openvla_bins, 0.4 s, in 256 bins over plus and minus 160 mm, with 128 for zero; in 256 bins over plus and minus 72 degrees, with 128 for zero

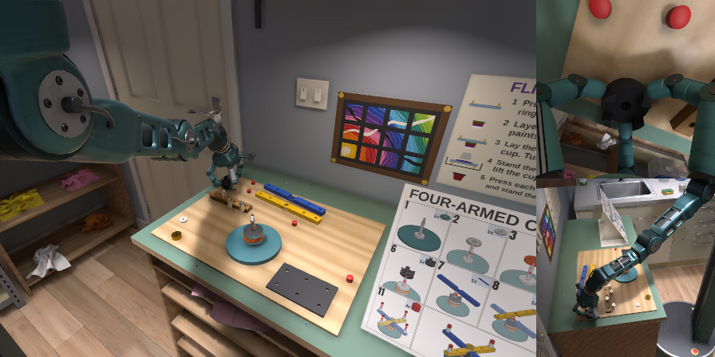R -143 25 1033, 1 86 50, -57 42 -70, 49, tips 0 -33 139, 28 16 138, -28 16 139. Base. Camera 547, -1 -87 -50

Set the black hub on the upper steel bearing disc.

128 128 128 128 128 128 53 128 135 124 120 124 123 135 124 123 128 128 128
